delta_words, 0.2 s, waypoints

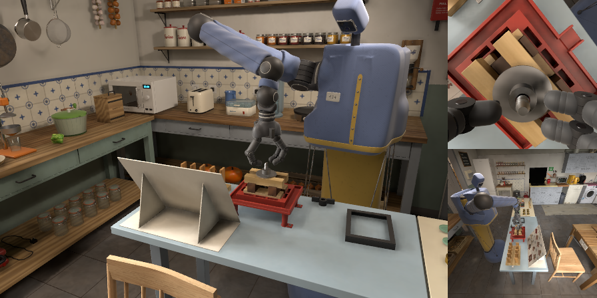R 150 478 1186, 0 100 1, 93 -1 35, 39, tips 0 -32 159, 15 30 160, -15 30 160. Base. Camera 1520, -1 33 94, 100 3 0

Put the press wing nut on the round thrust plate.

R left 1 up 7 tipaway 0 close 1t500500499i500500500m500500500 B500500500
